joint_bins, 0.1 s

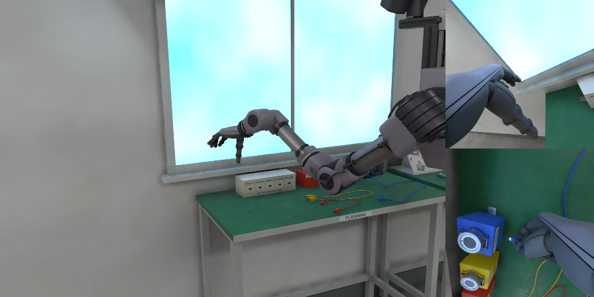R joints 7 48 98 63 -76 144, 534 -456 54, 71 58 -40, -27 -30 -91, 0, tips 25 57 117, 23 72 125, 5 36 72, -11 33 67, -26 31 62. L joints 47 -13 78 -14 -65 3, 748 172 234, 40 0 -91, -91 0 -40, 96, tips 15 12 123, 26 -105 124, 5 -106 125, -16 -106 122, -40 -102 103. Torso joints 355. Base. Camera -297 1179 555, 71 -67 -21, -69 -72 -4

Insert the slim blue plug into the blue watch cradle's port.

135 123 122 121 121 126 0 128 128 128 128 128 128 128 128 128 128 128 128 128 128 128 128 128 128 128 128 128 255 128 128 128 128 128 128 128 128 128 128 128 128 128 128 128 128 128 128 128
